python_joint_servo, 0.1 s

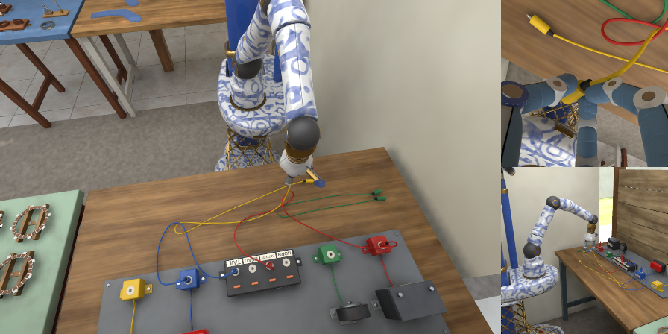R joints -28 28 -21 96 17 67 86, 487 117 133, -16 8 -98, 5 -99 -9, 6, tips 0 -16 145, 5 7 141, -5 7 144. Torso joints 480. Base. Camera 836 -33 764, -52 2 -85, 7 100 -2
arm.servo_j([-0.481, 0.496, -0.372, 1.668, 0.302, 1.176, 1.506])
arm.gripper.move(0.006)
arm.move_thumb(0.000, -0.016, 0.145)
arm.move_index(0.005, 0.007, 0.141)
arm.move_middle(-0.005, 0.007, 0.144)
torso.move(0.480)
base.move(0.000, 0.000, 0.000)

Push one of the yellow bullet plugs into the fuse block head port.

arm.servo_j([-0.489, 0.398, -0.411, 1.743, 0.253, 0.992, 1.483])
arm.gripper.move(0.029)
arm.move_thumb(0.000, 0.015, 0.124)
arm.move_index(-0.020, -0.012, 0.117)
arm.move_middle(0.025, -0.015, 0.111)
